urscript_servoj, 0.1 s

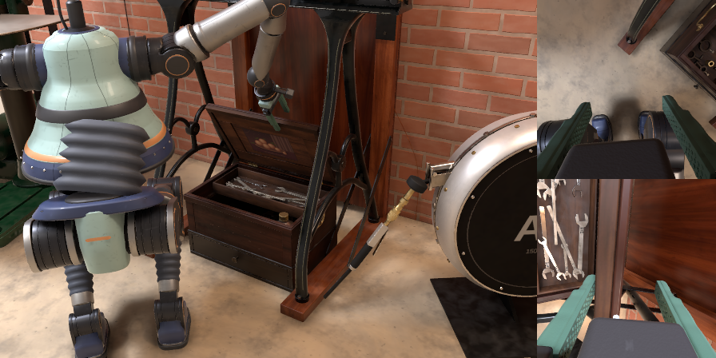R joints 18 121 -73 129 12 -32 34, 268 -560 542, 45 -39 -80, 57 -56 60, 65. L joints 80 5 -87 99 -100 94 -87, 345 -46 571, 0 0 -100, 0 -100 0, 80. Torso joints 9. Camera -1389 -218 1182, 88 -15 -46, -19 -98 -4
servoj([0.3086, 2.1142, -1.2673, 2.2484, 0.2136, -0.5562, 0.5934]) # right
rq_move(47) # right
servoj([1.3928, 0.0925, -1.5163, 1.7281, -1.7393, 1.6351, -1.5161]) # left
rq_move(0) # left
set_torso([0.009])

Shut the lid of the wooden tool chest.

servoj([0.4767, 2.0994, -1.5494, 2.3458, -0.0708, -0.6122, 0.7309]) # right
rq_move(51) # right
